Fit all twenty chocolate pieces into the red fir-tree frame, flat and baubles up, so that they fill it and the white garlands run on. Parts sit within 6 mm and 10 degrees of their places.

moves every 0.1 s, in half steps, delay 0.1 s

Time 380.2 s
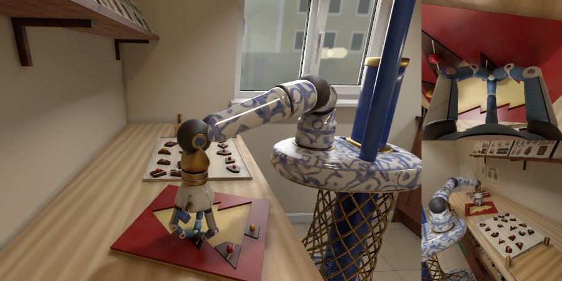C519 R490604375500600500424500565010t500487632i511506632m488506632e562523409

R500500496
R500498496t500502499i497498498m503498498
Rt500501499i499499499m501499499
R500500500t500499500i501500500m499500500
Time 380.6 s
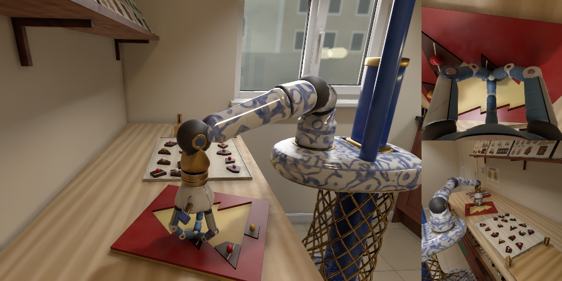C519 R490604374500600500424500565010t500487632i511506632m488506632e562524409

R500500500t500499500i501501500m499501500
Rt500498500i502501500m499501500
Rt500498500m499501500
hold
Ri502501500m499501500
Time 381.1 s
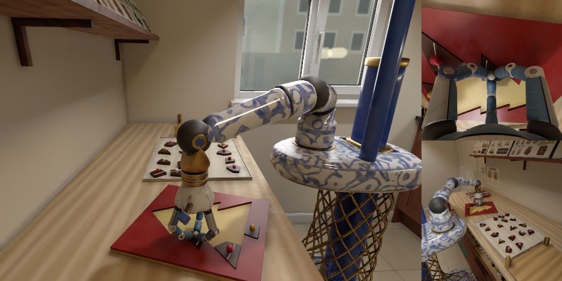C519 R490604374500600500424500565016t500484632i513507633m486508632e562524409

hold
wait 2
R500474502t500498501i501501500m499501500e506490500
R498452512500502500500e510476502
R494450546500506500500e514460504
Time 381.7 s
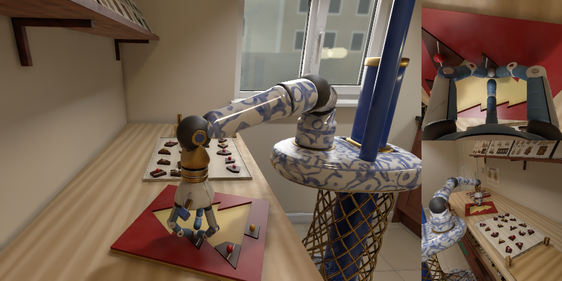C519 R490600374500600500424500565018t500483632i515508633m485508632e562523409

R490462582500508500500e516450506
R486478604500510500500e510452510
R486492616500514500500e502460514
R484498620502516500500e492466518
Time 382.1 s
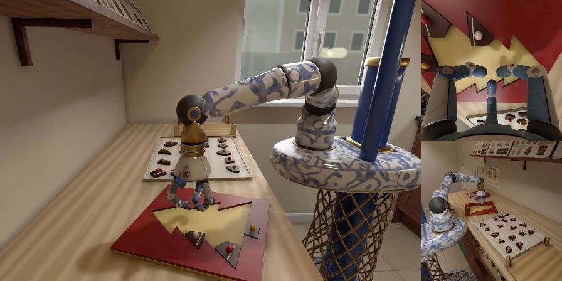C519 R488594393500600499429500570020t500482633i515509633m485509632e565513411

R484500620502516500500e486472520
R484500620502516498500e480482520
R484500620502516498500e474484524
R482500620502518500500e470486526
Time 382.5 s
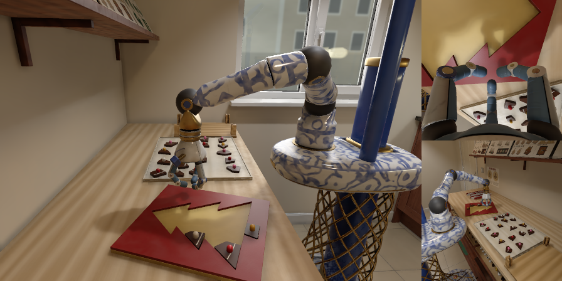C519 R484594420500600499438501578020t500482633i515509633m485509632e563506415

R482500620502518500500e466488530
R484500618502518500500e462492532
R484500618502518500500e458496536
R484498618500518500500e456498540
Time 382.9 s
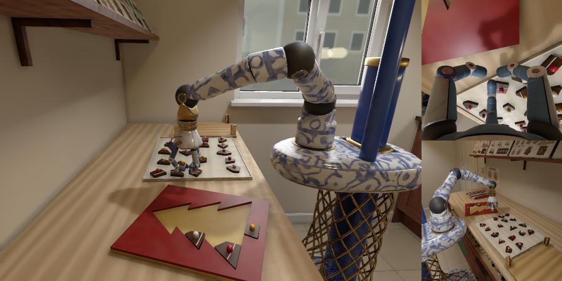C519 R481594446500600500450500586020t500482633i515509633m485509632e555503422

R484498618500520500500e454500544
R482500618502520500500e452504548
R482500618502518500500e450508552
R484500618500518500500e450510558
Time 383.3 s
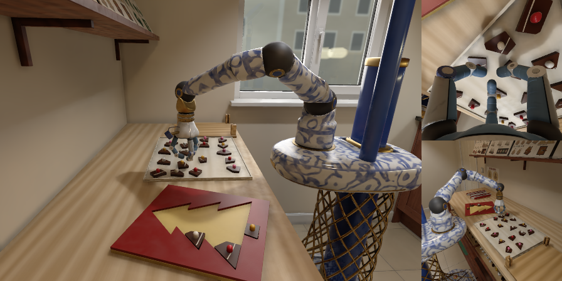C519 R477594473500600500463500593020t500482633i515509633m485509632e544503432

R484500618500518500500e452512562
R484500620502518502500e454514566
R482500620502516502500e456516572
R484498618500516500500e458518578
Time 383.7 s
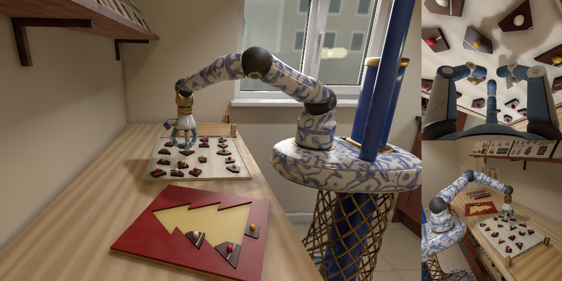C519 R474594500500600500476500597020t500482633i515509633m485509632e533506446

R484500618500516500500e462522582
R484500614502514502500e466522584
R486500608502512502500e472524582
R486502596500510502500e480524578
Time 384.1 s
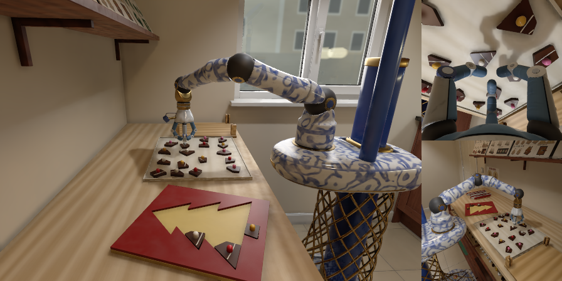C519 R470594525500600500487500599020t500482633i515509633m485509632e524511465

R490506578500506502500e486522566
R494514550502504502500
R496520524
R498514508
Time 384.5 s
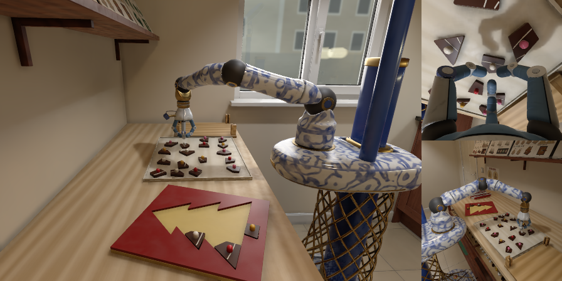C519 R469596540500600500492500600020t500482633i515509633m485509632e521516479

R500506502500500500500
R500500500
hold
R500502500
R502512498
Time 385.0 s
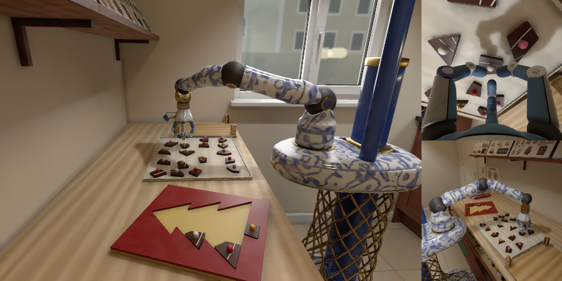C519 R468597541500600500492500600020t500482633i515509633m485509632e520517481

R506524498
R504528498
R502526500
R502518500
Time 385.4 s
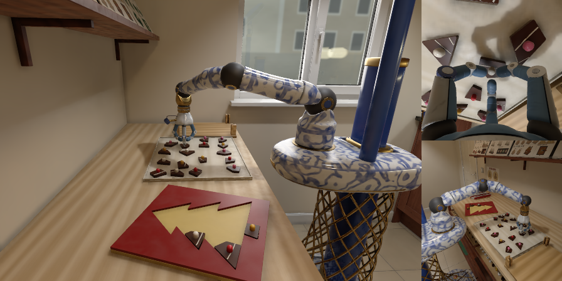C519 R469602540500600500491500600020t500482633i515509633m485509632e520519480

R502510500
R500504500
hold
hold
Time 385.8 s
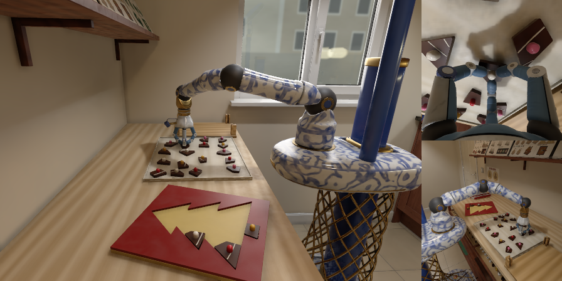C519 R469605541500600500492500600020t500482633i515509633m485509632e520520480

Rt500504500i497498500m502499500
Rt500506500i496497500m504498500
Ri496497500m504498500
Rt500505500i495497500m504497500
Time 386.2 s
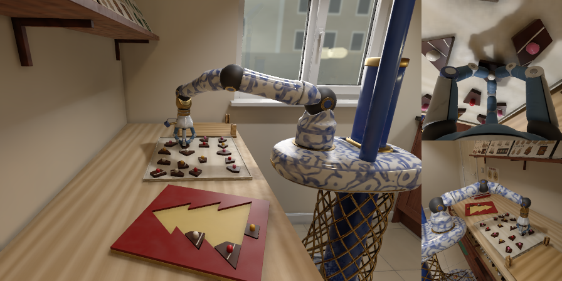C519 R469605541500600500492500600013t500486633i513507633m487508632e520520480

Rt500500499i499500499m500499499
Rt500502498i497498497m503498498
Rt500504496i494497495m505497495
Rt500504497i495497496m505497496
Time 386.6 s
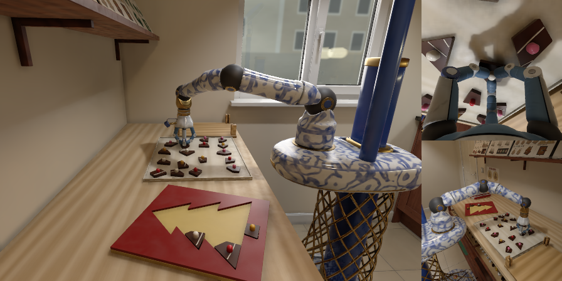C519 R469605541500600500492500600010t500487633i511506632m488507632e520520480

hold
Rm504498498
hold
hold
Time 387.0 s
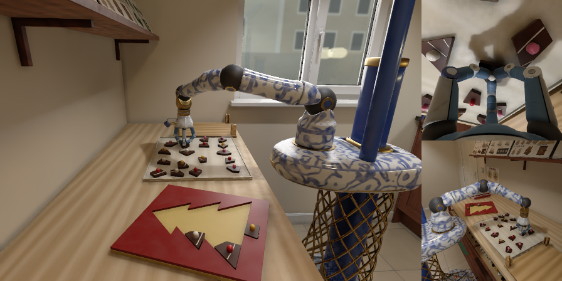C519 R469605541500600500492500600009t500488632i511506632m488507632e520520480

R502474496500498500500
R504450488500492500500
R512448456500482500500e514462454
R522460422500472500500e522456424
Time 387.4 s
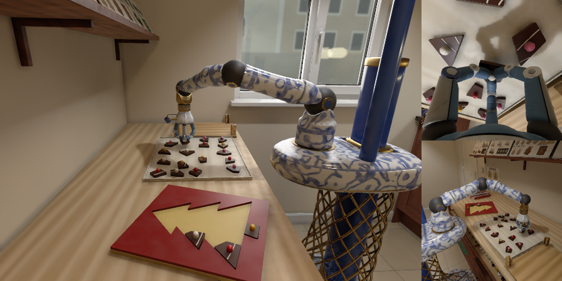C519 R470598538500600500487500599009t500488632i511506632m488507632e521516479

R528476396500464500500e532452410
R534490386500458500500e538456408
R534498382500454498500e544460412
R534500380500450498500e548464418
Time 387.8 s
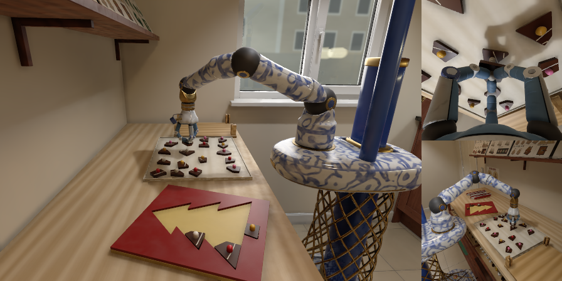C519 R476593515499600500459499591009t500488632i511506632m488507632e527506460

R534500382500446498500e554466426
R534500382500446498500e558466434
R534498382500444498500e560468440
R534498382500442498500e560470446
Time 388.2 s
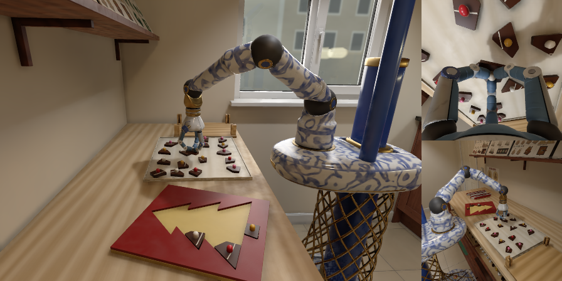C519 R483594489499600500426499568009t500488632i511506632m488507632e540498443

R534500382498442500500e560472454
R534500384498440500500e558476460
R532498386500440498500e556480464
R532498384500440498500e554482468
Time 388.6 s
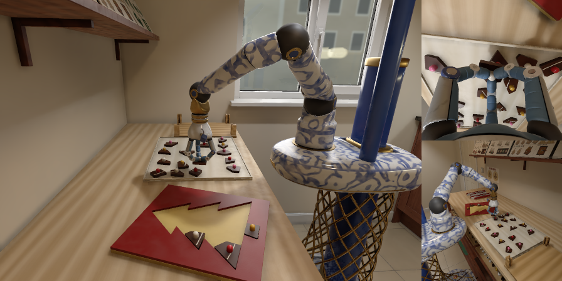C519 R491593463499600500404499528009t500488632i511506632m488507632e553492432

R532500384498440500500e552486472
R534500384498440500500e550490476
R534500384500442500500t500503499i496497498m505498497e546494476
R534498384500444500500e540498478
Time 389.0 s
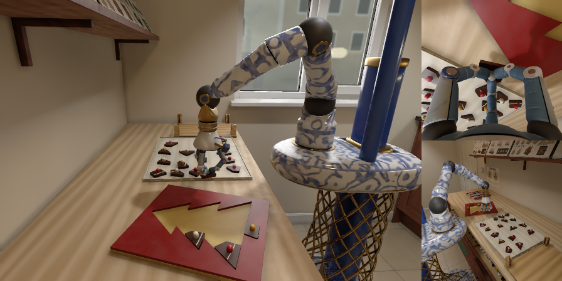C519 R498594437499600500402500482009t500488632i511506632m488507632e565489426

R534498384498446498500e536502478
R532500384498448498500e530508478
R532500384498450500500e528510478
R534500386498452500500e526514478
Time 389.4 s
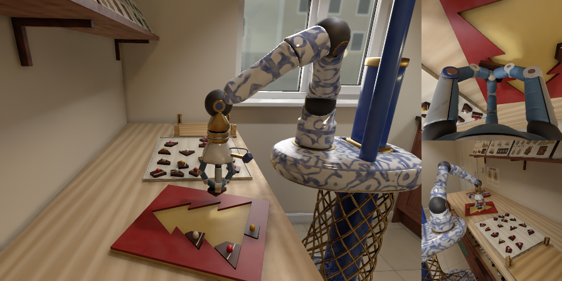C519 R505594411500600501417500444009t500488632i511506632m489507632e574489420

R532500390498456500500e520520478
R528500394498462500500
R526502406498470500500
R522504424498478500500
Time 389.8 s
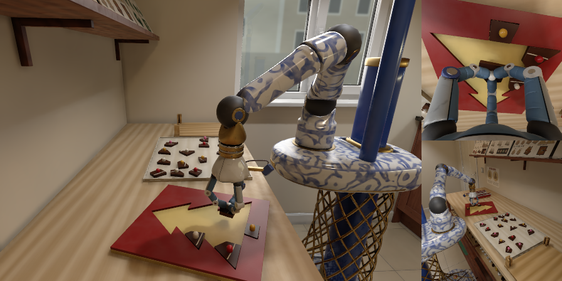C519 R512594386500600501439500420009t500488632i511506632m489507632e579494415

R514514452498486500500
R508520476498492500500
R502514492
R500504498
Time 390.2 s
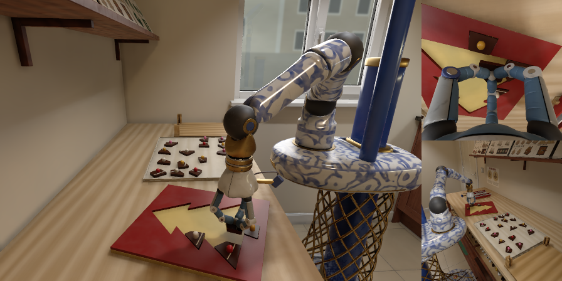C519 R514597377500600500448500415009t500488632i511506632m489507632e579498412

hold
hold
R498508498502504496500
R496518498506510494500
R496520500
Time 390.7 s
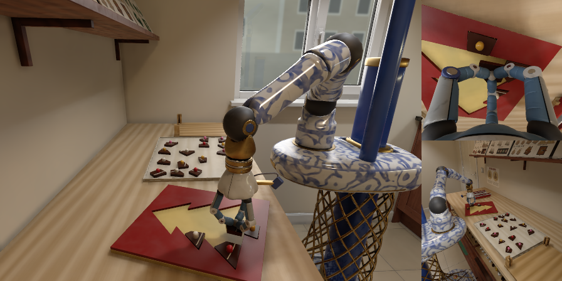C519 R514598377501600500446501416009t500488632i511506632m489507632e578500412

R498516500500502498500
R500514500
R500514500
R502512500
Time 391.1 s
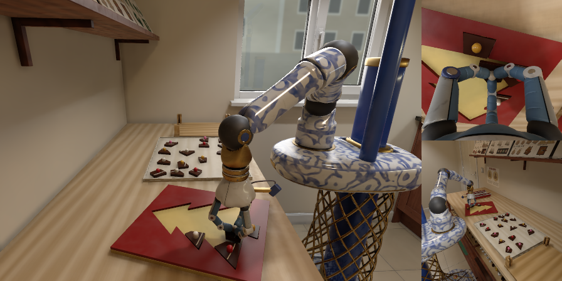C519 R514602376503600502444504417009t500488632i511506632m489507632e576503410

R502508500e506508494
R502504498
R504502498t500502498i496498497m503498498
Rt500501499i499499499m501499499
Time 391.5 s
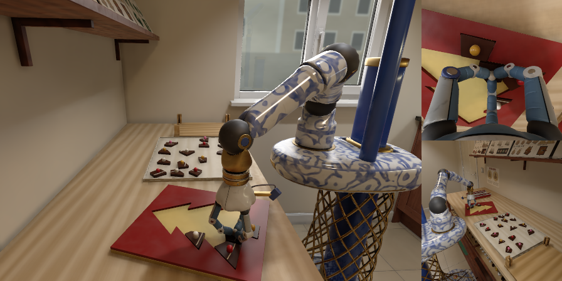C519 R514604376503600502444503417009t500488632i511506632m489507632e576505409

Rt500499500i501500500m499500500
Rt500499500i501501500m499501500
Rt500498500i502501500m498501500
Rt500497500i502501500m498501500
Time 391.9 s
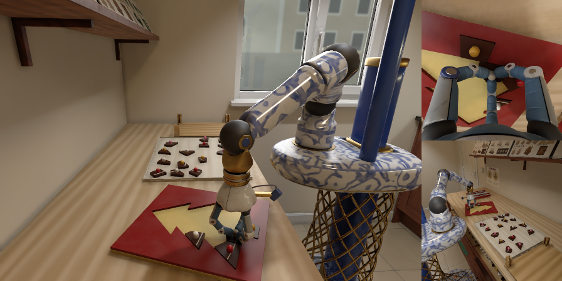C519 R515604376503600502444503417012t500487633i512507633m487507632e577505409

hold
Rt500498500i501501500
hold
hold
R500474504t500499500i501501500m499501500
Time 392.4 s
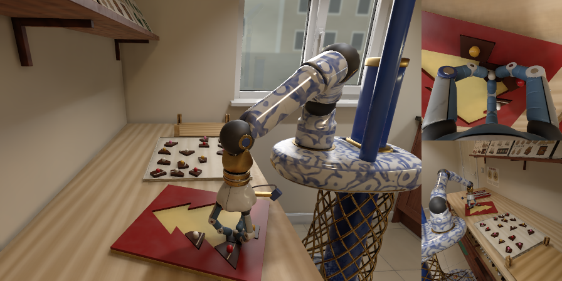C519 R515604376503600502444503417017t500483633i514508633m486508632e577505409

R500450514502502500500
R504450550502506500500t500499500i501501500
R504462588500510500500
R506478612500512500500e518440536
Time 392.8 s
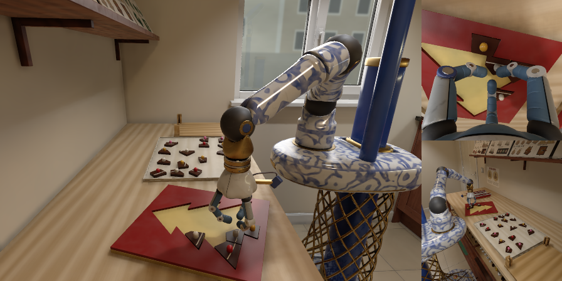C519 R515596381503600502442504419019t500483632i515509633m485509632e579498412

R508492622500514502500e514448534
R508498624502516502500e504452538
R506500628502518500500e496458540
R506500628502518500500e492464540
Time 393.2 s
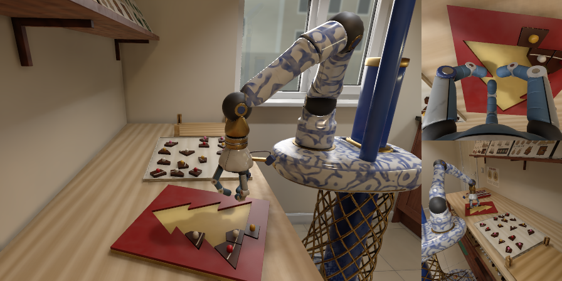C519 R516593407502600501434502425020t500482632i515509633m485509632e581485421

R506500626502518502500e488466540
R506500626502520502500e484470542
R506500628502520500500e478474542
R506500626500518500500e474478544
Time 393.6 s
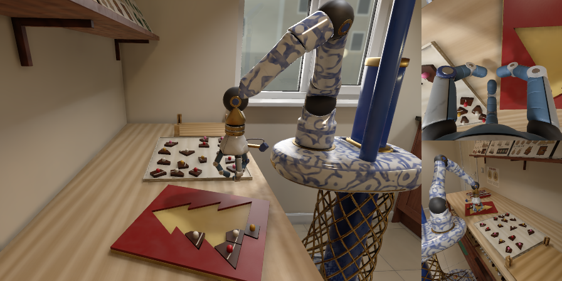C519 R518594435501600501424501436020t500482632i515509633m485509632e578477431

R506500626500518502500e472480546
R506500626502518502500e468484546
R506498626502516500500e464488546
R506500622502516500500e460494548
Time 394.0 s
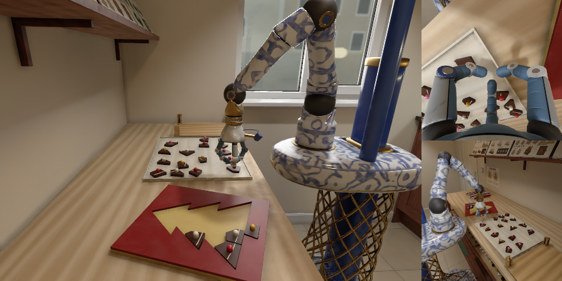C519 R520594462500600500415500447020t500482633i515509633m485509632e572472442

R504500618502514500500e460498548
R504502604502512500500e462502542
R504506584502508500500e466504536
R502514556502504500500e468508524
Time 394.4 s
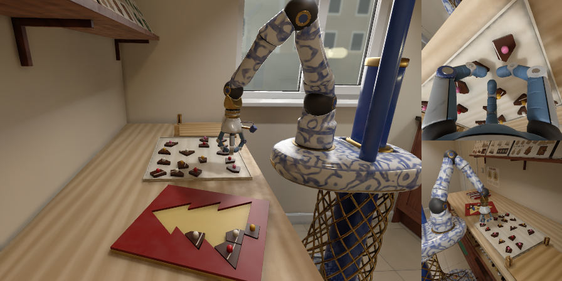C519 R521594488500600499410500456020t500482632i515509633m485509632e563471453

R502520530e472512512
R500516510500502500500e484508504
Re496504500
hold
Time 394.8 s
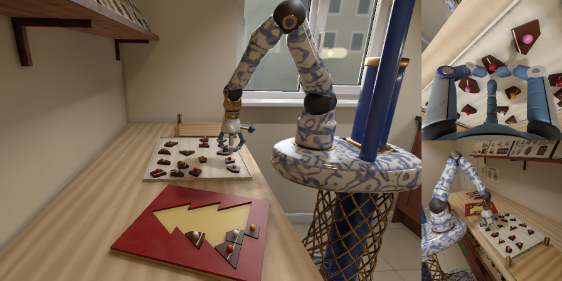C519 R522597496500600500409500458020t500482632i515509633m485509632e557473457

hold
R498514500
R496530500
R496532500
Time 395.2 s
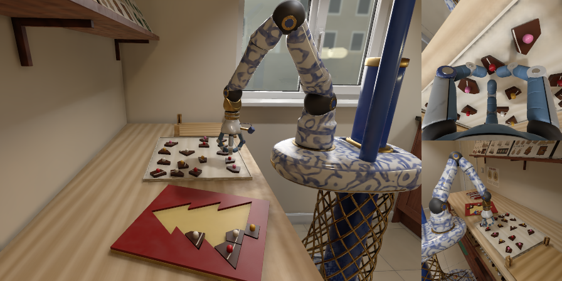C519 R521598496500600500409500458020t500482632i515509633m485509632e556474457

R500526500
R502518500
R500508498
R500502500
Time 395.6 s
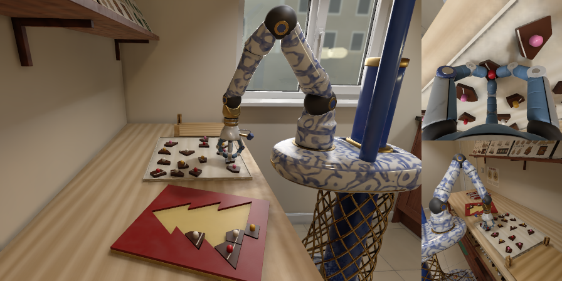C519 R521605496500600500409500458020t500482632i515509633m485509632e552477458

hold
R500500500
Rt500503500i498499500m502499500
Rt500505500i496497500m504497500
Rt500505500
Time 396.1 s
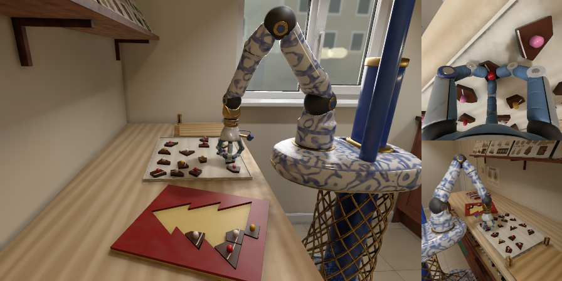C519 R521605496500600500409500458017t500484633i515508633m485509632e551477458

Rt500504500i496497500m504497500
Rt500499500i495498500m499500500
Rt500501499i498499498m502499499
Rt500503497i496498496m505497496
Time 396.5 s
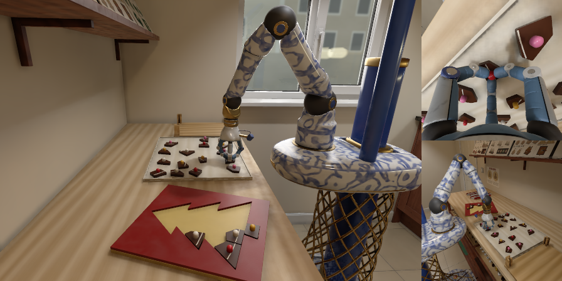C519 R521605496500600500409500458011t500486633i511506634m487507633e551477458

Rt500503498i497499497m505498497
Rm504498498
hold
Ri498498498
